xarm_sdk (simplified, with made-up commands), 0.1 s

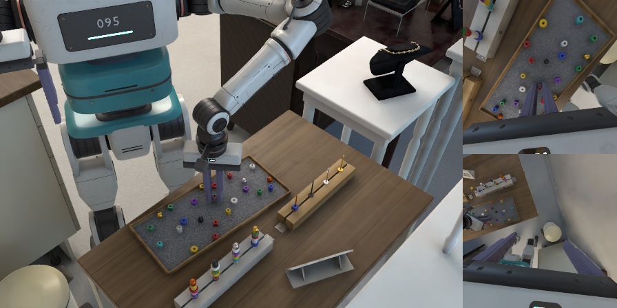R 426 -200 384, 0 0 -100, 0 -100 0, 128. L 404 160 26, 0 0 -100, -39 -92 0, 14. Camera 1153 -35 966, -66 21 -72, 30 95 0
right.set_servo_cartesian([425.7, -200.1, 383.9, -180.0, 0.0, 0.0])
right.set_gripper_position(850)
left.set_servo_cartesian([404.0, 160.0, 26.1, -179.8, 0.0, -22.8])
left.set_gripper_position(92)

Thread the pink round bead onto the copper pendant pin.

right.set_servo_cartesian([425.5, -200.1, 384.0, -180.0, 0.0, -0.1])
left.set_servo_cartesian([410.1, 170.2, 46.6, -179.8, 0.0, -19.7])
left.set_gripper_position(60)
